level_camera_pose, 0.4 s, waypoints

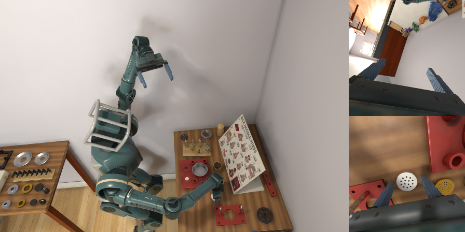R 110 1409 609, 0 100 0, -3 0 100, 72. L -132 616 774, 35 39 -85, 90 10 42, 110. Base. Camera 2212, -8 73 67, 99 10 0
R527852402500600500497500600072 L467654443535539415590510542110 B500500500

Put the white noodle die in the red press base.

R528854402500600500497500600072
